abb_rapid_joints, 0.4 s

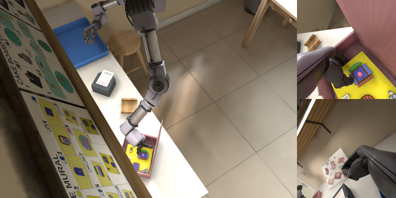R joints -9 12 73 111 -68 -35, 325 -95 220, -17 98 -12, 98 18 10, 0, tips 14 43 123, 21 53 126, 5 52 125, -11 51 122, -29 52 109. L joints -21 36 55 65 -55 -146, 71 570 32, 13 35 -93, 30 88 37, 37, tips 15 -21 124, 23 -74 125, 5 -72 125, -13 -74 122, -33 -73 109. Torso joints 749. Base. Camera 104 1118 1566, -6 -50 -87, -100 9 2
T_ROB_R: MoveAbsJ [-8.8,11.7,72.9,111.3,-68.3,-35.1], vmax, fine, tool0;
T_ROB_R: g_MoveTo 0.0;
T_ROB_R: Set_thumb [14.4,43.0,123.1];
T_ROB_R: Set_index [20.9,52.9,125.6];
T_ROB_R: Set_middle [5.0,51.6,125.1];
T_ROB_R: Set_ring [-11.1,50.5,121.8];
T_ROB_R: Set_little [-29.1,52.1,109.3];
T_ROB_L: MoveAbsJ [-20.9,35.6,55.2,64.9,-55.4,-146.4], vmax, fine, tool0;
T_ROB_L: g_MoveTo 36.8;
T_ROB_L: Set_thumb [15.0,-21.0,124.4];
T_ROB_L: Set_index [22.9,-73.6,125.2];
T_ROB_L: Set_middle [5.0,-72.1,125.3];
T_ROB_L: Set_ring [-13.1,-73.6,122.0];
T_ROB_L: Set_little [-33.4,-72.6,109.5];
Set_torso [748.6];
Set_base [0.0,0.0,0.0];

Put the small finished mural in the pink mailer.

T_ROB_R: Set_thumb [15.1,45.8,122.1];
T_ROB_R: Set_index [21.0,50.5,124.8];
T_ROB_R: Set_middle [5.0,50.6,124.3];
T_ROB_R: Set_ring [-11.6,51.2,121.8];
T_ROB_R: Set_little [-29.1,52.3,109.3];
T_ROB_L: MoveAbsJ [-16.5,35.5,48.6,68.1,-60.3,-151.7], vmax, fine, tool0;
T_ROB_L: g_MoveTo 52.0;
T_ROB_L: Set_thumb [15.1,-13.6,124.5];
T_ROB_L: Set_index [23.5,-79.8,125.2];
T_ROB_L: Set_middle [5.0,-79.6,125.3];
T_ROB_L: Set_ring [-13.6,-80.0,121.6];
T_ROB_L: Set_little [-34.9,-80.3,109.5];
Set_base [-0.1,0.1,0.0];
